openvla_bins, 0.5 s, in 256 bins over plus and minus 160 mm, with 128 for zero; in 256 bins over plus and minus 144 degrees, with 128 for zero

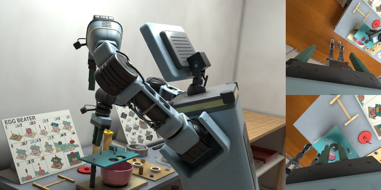R -204 208 1794, -21 97 9, -50 -19 85, 27. L -158 -36 1449, -9 98 16, 26 -13 96, 110. Base. Camera 1544, 9 -98 -16

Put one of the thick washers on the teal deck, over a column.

123 155 106 128 124 128 0 128 128 128 128 128 128 255 128 128 128
